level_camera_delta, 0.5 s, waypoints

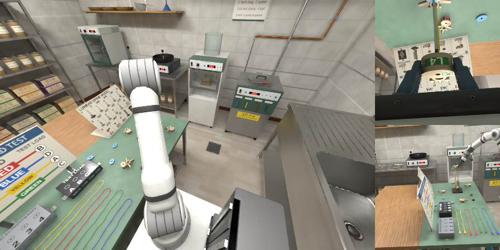R -322 476 710, -54 81 23, -38 0 -92, 48. Base. Head -68 43. Camera 777, 0 68 74, 100 0 0

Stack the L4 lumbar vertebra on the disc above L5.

R499606499500500500491 B500500500
